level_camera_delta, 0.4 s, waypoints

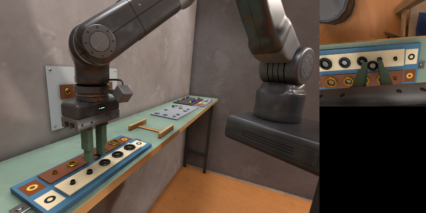R -135 187 339, 0 100 1, -46 0 -89, 22. Base. Camera 244, 1 22 98, 100 -5 0

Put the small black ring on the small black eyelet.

R492516484500500500478 B500500500
